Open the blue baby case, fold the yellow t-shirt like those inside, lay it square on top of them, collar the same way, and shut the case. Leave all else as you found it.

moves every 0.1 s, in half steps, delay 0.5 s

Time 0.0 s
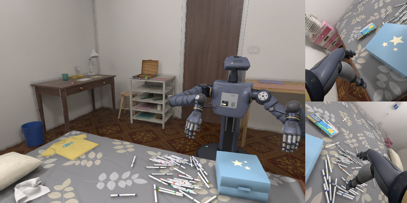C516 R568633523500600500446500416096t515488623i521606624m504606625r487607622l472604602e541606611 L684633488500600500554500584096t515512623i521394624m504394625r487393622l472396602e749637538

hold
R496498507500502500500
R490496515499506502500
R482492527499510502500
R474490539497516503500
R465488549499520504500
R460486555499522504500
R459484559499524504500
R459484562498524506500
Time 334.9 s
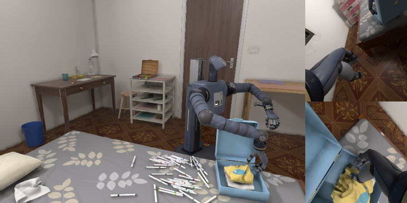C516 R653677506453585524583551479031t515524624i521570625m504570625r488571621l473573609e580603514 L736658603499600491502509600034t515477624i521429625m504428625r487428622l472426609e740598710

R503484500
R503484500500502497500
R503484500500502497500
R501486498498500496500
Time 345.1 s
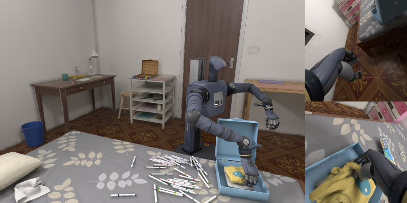C516 R638687481497599514519515403008t516541621i521561623m504567624r487565622l473566609e562604517 L736658603499600491502509600034t515477624i521429625m504428625r487428622l472426609e740598710

Rt501510496i500492498m500496499
Rt502520491i499487496m500493498r500498500
Rt503522490i499486495m500493498l500499500
R499504502t504529483i499481492m500492497r500498500l500499500
Rt505530482i499479491m500491497r500498500l500498500
R499506502i499478491r500498500
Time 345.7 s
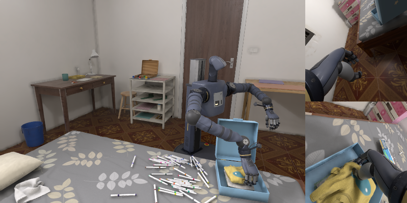C516 R638687481497599514519514403006t516542621i521561624m504565624r487562622l473563609e562604517 L736658603499600491502509600034t515477624i521429625m504428625r487428622l472426609e740598710

Rt505530481m501491497r500498500l500498500
Ri501476490m501491497r500498500l500498500
Rt505530481m501490497
hold
Rt507531481r500499500l500499500
Ri504475490r500498500
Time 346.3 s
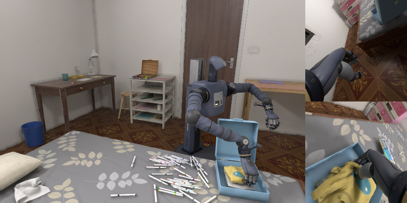C516 R638687481497599514519514403001t515545620i520561625m504562624r487559622l473561609e562605517 L736658604499600491502509600034t515477624i521429625m504428625r487428622l472426609e740598710

Rm500490496
Rt506531480l500499500
Rt505531480i497474488m500488495r500498500l500498500
Rm501488495
Ri496475489
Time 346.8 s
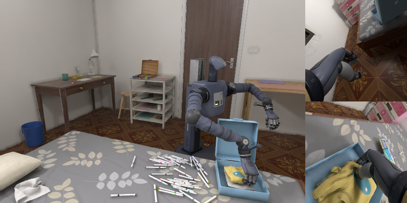C516 R638687481497599514519514403001t514546620i516561625m504561624r487558622l473559609e562605517 L736658604499600491502509600034t515477624i521429625m504428625r487428622l472426609e740598710

hold
Rt505532480
Ri499474488
hold
hold
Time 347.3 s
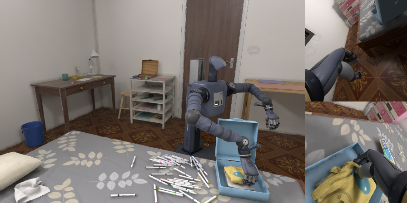C516 R638687481497599514519514403000t517546620i524561626m504561625r487556622l473557609e562605517 L736658603499600491502509600034t515477624i521429625m504428625r487428622l472426609e740598710

hold
hold
R500502500
R500500500500504500500
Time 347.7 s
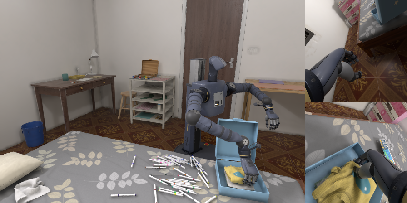C516 R638687481497599514519514403000t516547621i523561626m504561625r487556622l473557609e562605517 L736658603499600491502509600034t515477624i521429625m504428625r487428622l472426609e740598710

R500498497500506500500
R500498494500506500500
R499498492500506500500
R499500492
R501500490
R501500490
R501500490
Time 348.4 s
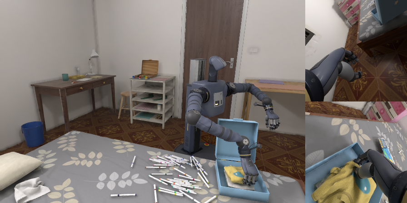C516 R638687481498599514517514402000t516547621i523561626m504561625r487556622l473557609e562605517 L736658603499600491502509600034t515477624i521429625m504428625r487428622l472426609e740598710

R501500490
R501500493
R501500496
R500500497
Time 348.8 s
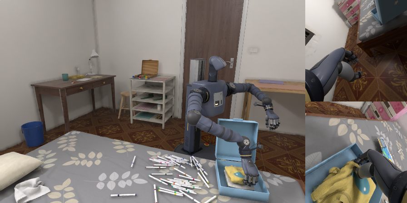C516 R638686479498599514514514402000t516547621i523561626m504561625r487555622l473557609e563605517 L736658603499600491502509600034t515477624i521429625m504428625r487428622l472426609e740598710

hold
hold
hold
R500498497t504528483i497476490
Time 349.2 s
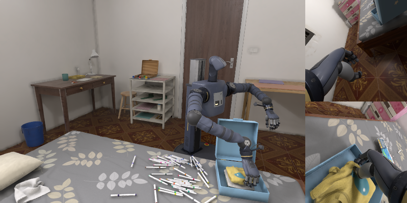C516 R638686477498599514515514402000t516547621i523561626m504561625r487555622l473557609e563605517 L736658603499600491502509600034t515477624i521429625m504428625r487428622l472426609e740598710

R502496494t501512494i497486495m500494498r500503499l500504501
R502496494t500490502i500499499m500501500r500508499l500508501
R502498494t501485504i503500500
Rt500478504i502508500m500508501r500510500l500510500
R501498496i501505500m500504500r501503500l500503499
R500498494t501482500i501508500m500508500r501507500l500508499
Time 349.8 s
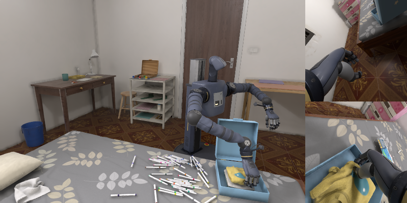C516 R638686477498599514514514402000t514547621i518562626m504561625r487555622l473557609e564605517 L736658603499600491502509600034t515477624i521429625m504428625r487428622l472426609e740598710

R500498494t501486499i500505500r500505500
Rm500504500l500505500
Rr500502500l500502500
R502496501t500499500
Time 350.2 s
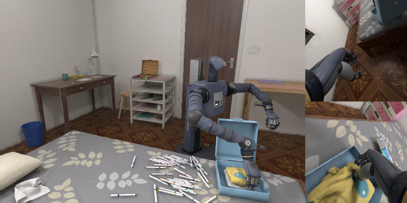C516 R639686476498599514515514402021t515529624i521565626m504566626r487566621l473567610e564605516 L736658603499600491502509600034t515477624i521429625m504428625r487428622l472426609e740598710

R500492503t500501500i500499500r500498500l500498500
R500486503t500511499i500495499m500498499r500494500l500494500
R499480504t500504501i500498500m500499500r500501500l500501500
R499474502t499503501i500504500m500503500r500505500l500505500
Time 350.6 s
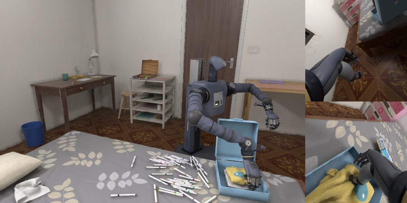C516 R639685475498599514514514402042t516514624i521571625m504571625r487571621l473573609e564605516 L736658603499600491502509600034t515477624i521429625m504428625r487428622l472426609e740598710

R500472500t499498501i500507501m500505501r500507500l500507500
R500472497
R501470496t500499500i500503500m500503500r500503500l500503500
R501472493503498500500
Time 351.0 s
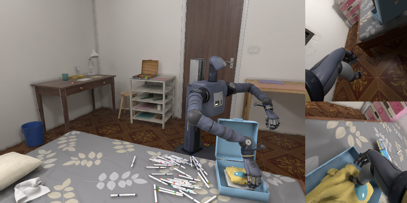C516 R639683475498599514515514402035t516519623i521568625m504570625r488568621l472570609e563604516 L736658603499600491502509600034t515477624i521429625m504428625r487428622l472426609e740598710

R499474492507498501500t500499500i500502500
R496478486507498501500i500501500m500501500r500501500e501484498
R497478482507498501500t500498500i500501500m500501500r500501500l500501500
R496478480507498501500t500499500
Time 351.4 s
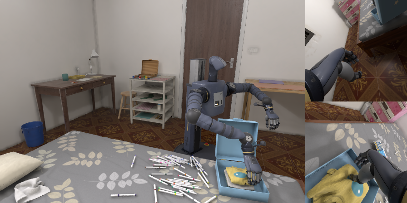C516 R639677475498599514514514402041t515519625i521574626m504575626r488575621l472577609e562601517 L736658603499600491502509600034t515477624i521429625m504428625r487428622l472426609e740598710

R496478478507498501500t500499500i500501500m500501500r500501500l500501500
R496482478506498502500t500499500l500501500
R496486480504498501500
R496490483503498500500
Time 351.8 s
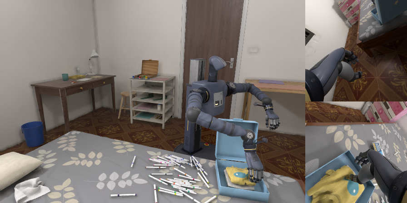C516 R638672473497598518516518403043t515518625i521576626m504576625r487577621l472579609e562599516 L736658603499600491502509600034t515477624i521429625m504428625r487428622l472426609e740598710

R495492488503500500500
R498496493
hold
hold
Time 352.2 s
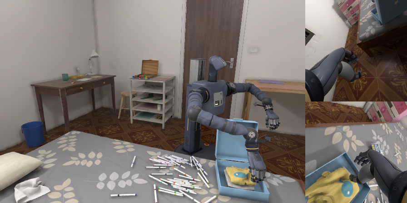C516 R637668468496597523517523404045t515517625i521577626m504577625r487578621l472580609e564597516 L736658603499600491502509600034t515477624i521429625m504428625r487428622l472426609e740598710

hold
R502500507500494500500t500499500i500502500m500501500r500502500l500501500
R507500514500490500500t500497500i500504500m500503500r500504500l500503500
R513500519502486501500m500503500l500503500
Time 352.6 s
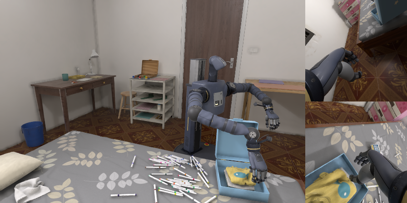C516 R637666466496597524517525405046t515516625i521577626m504577625r487578621l472580609e564597516 L736658603499600491502509600034t515477624i521429625m504428625r487428622l472426609e740598710

R516500524502480501500t500497500i500503500m500503500r500503500l500503500
R518500531502474501500t500496500i500503500m500504500r500503500l500503500
R518500534502472501500i500503500r500503500l500503500
R518500534502470501500t500495500i500504500m500505500r500504500l501502500
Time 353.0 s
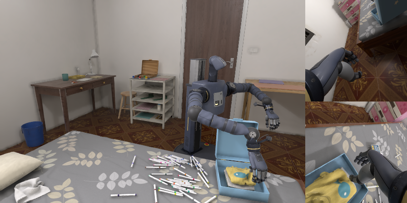C516 R638666468495597524521525405048t515515625i521579626m504578625r487579621l472581609e564597516 L736658603499600491502509600034t515477624i521429625m504428625r487428622l472426609e740598710

R519500533502470501500l500503500
R516500530502472501500t500495500i500505500m500505500r500505500l500504500e500496500
R513500530502472501500t500496500l500502500e500496500
R512500529502470501500t500495500i500505500m500505500r500505500l500504499e500498500
